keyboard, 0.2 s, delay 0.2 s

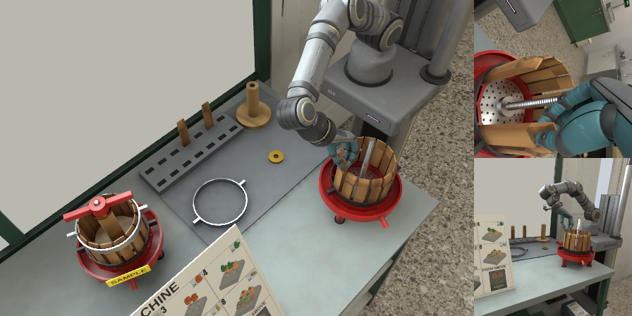R 201 830 588, 17 93 -32, 89 0 46, 1, tips 13 33 105, 20 47 105, 5 46 105. Base. Camera 1024, -5 80 59, 100 6 0

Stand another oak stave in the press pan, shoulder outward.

> f5 x1
